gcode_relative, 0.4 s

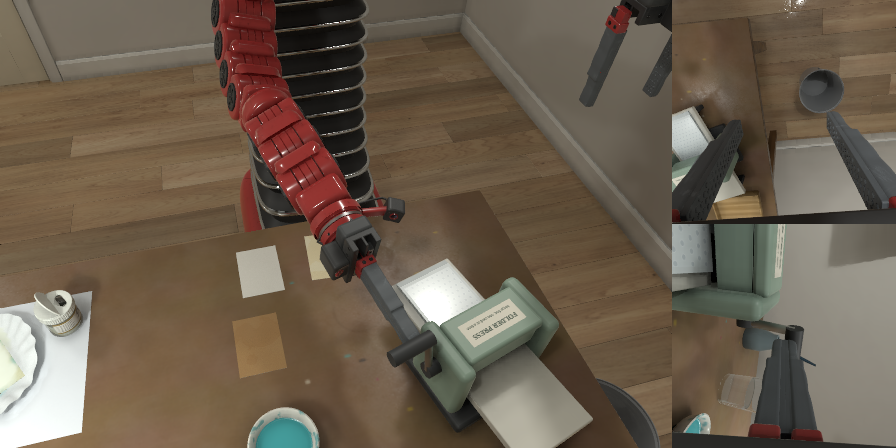R 844 -63 138, 95 26 -17, 17 5 98, 0. L 660 266 282, 0 0 -100, 0 100 0, 80. Camera 1107 -214 651, -64 17 -75, 24 97 1

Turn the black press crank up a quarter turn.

T1 G91 G1 X1.9 Y0.1 Z-0.2 A0.0 B0.0 C0.0 S0.3
T2 G91 G1 X0.5 Y-0.1 Z-0.3
